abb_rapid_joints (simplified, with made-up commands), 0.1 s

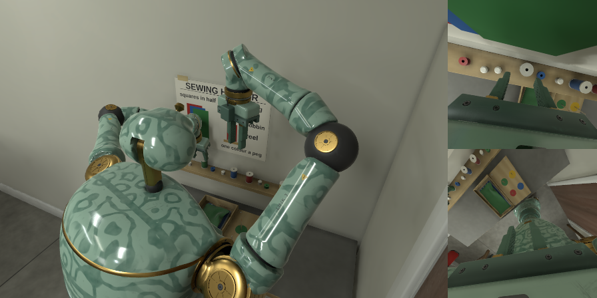R joints 145 14 -88 89 -88 129 -137, 315 -18 1354, 0 0 -100, -13 -99 0, 30. L joints 116 63 -116 110 102 -85 92, 507 353 1040, 32 11 -94, 31 -95 -1, 50. Torso joints 360. Base. Camera -196 -446 1749, 62 58 -53, 68 -73 1
T_ROB_R: MoveAbsJ [145.3,14.0,-87.5,89.0,-87.8,129.2,-136.9], v10, fine, tool0;
T_ROB_R: g_MoveTo 30.2;
T_ROB_L: MoveAbsJ [115.7,62.7,-115.5,109.7,101.9,-85.2,91.6], v10, fine, tool0;
T_ROB_L: g_MoveTo 50.0;
Set_torso [360.2];
Set_base [0.0,0.0,0.0];

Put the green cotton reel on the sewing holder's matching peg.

T_ROB_L: MoveAbsJ [114.5,61.7,-115.5,108.4,101.0,-84.0,91.2], v60, fine, tool0;
T_ROB_L: g_MoveTo 47.0;
Set_base [0.1,0.0,0.0];
